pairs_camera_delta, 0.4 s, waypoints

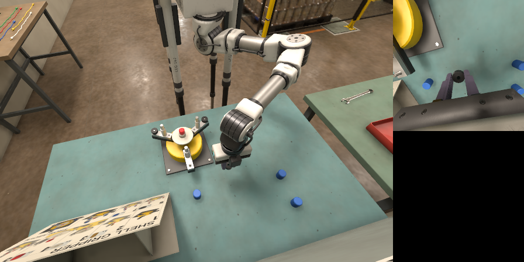R 112 118 622, 6 59 81, 98 -21 8, 26. Base. Camera 679, -5 -59 -81

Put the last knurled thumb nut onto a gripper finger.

position x=-49 y=-16 z=-18 rotation rx=-2.0 ry=-21.9 rz=-29.7 grip=-26 | base forward=+0 left=+0 turn_left=+0.0
